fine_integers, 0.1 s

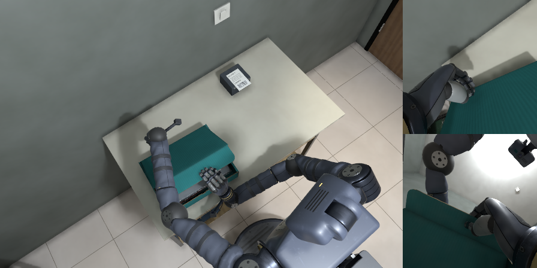R 462 126 1085, 88 20 44, -46 6 89, 0, tips 15 42 123, 17 55 124, 3 53 125, -12 52 121, -28 56 109. L 719 157 975, -22 -4 -97, -97 -1 22, 0, tips 16 -43 122, 21 -57 125, 4 -57 125, -12 -58 121, -28 -60 110. Base. Camera 102 300 2336, 36 -20 -91, -61 -79 -6
46189,12573,108534,6942,10266,14454,0,1536,4175,12350,1666,5529,12409,324,5253,12491,-1243,5198,12147,-2813,5629,10950,71864,15749,97508,21009,-20716,-1963,0,1566,-4258,12202,2118,-5654,12461,396,-5683,12454,-1205,-5794,12116,-2800,-6013,10965,0,0,0

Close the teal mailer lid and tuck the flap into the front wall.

46234,12497,108490,6728,9801,14632,36,1834,7674,10350,1978,3614,11548,484,4073,11812,-1172,4711,11915,-2658,5205,10838,72349,15511,94628,21291,-20716,-2746,0,1571,-4188,12245,2067,-5541,12452,397,-5634,12427,-1206,-5856,12118,-2794,-6067,10967,-3,0,6
